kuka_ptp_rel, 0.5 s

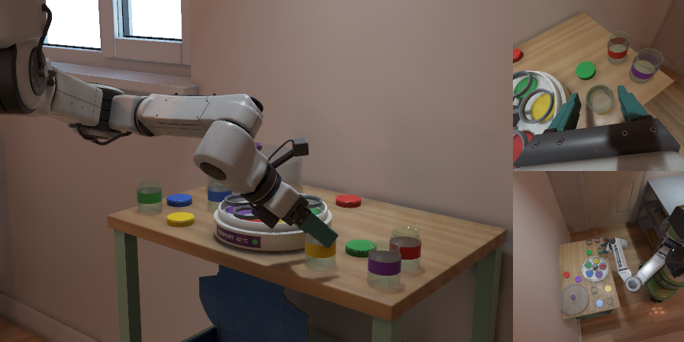R joints -35 73 97 128 -28 -75 112, 751 -244 67, 65 -37 -67, -50 -87 0, 68. Torso joints 377. Camera -212 -854 469, 77 59 -25, 61 -79 0

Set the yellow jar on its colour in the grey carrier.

PTP_REL {A1 0.54, A2 -0.34, A3 0.44, A4 -1.58, A5 0.47, A6 0.99, A7 0.20}
GRIP(39.9)
